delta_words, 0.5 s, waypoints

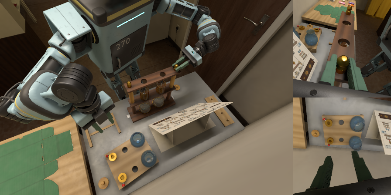R -144 455 162, 11 99 -13, 70 1 71, 38. L 158 530 510, -81 42 -40, -44 0 90, 21. Base. Camera 1604, 0 86 52, 100 0 0

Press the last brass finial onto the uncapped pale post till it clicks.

R right 1 up 1 near 1 tipaway 0 L up 2 away 2 tipright 1 close 21 B500500500
